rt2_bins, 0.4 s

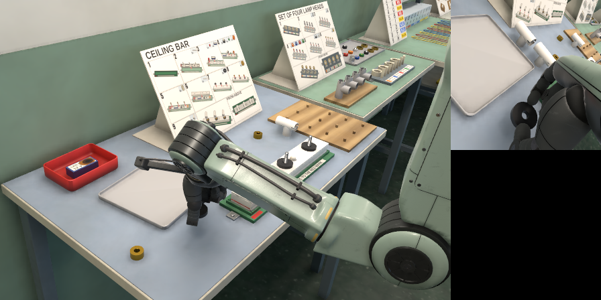R 481 -53 49, 0 0 -100, 38 -93 0, 19, tips 22 29 129, 23 83 130, 8 53 81, -13 49 73. Base. Camera 57 527 624, 47 -73 -50, -82 -57 7

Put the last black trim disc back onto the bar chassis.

0 115 72 149 130 129 157 245 129 129 128 128 128 128 128 128 126 128 129 126 128 128 128
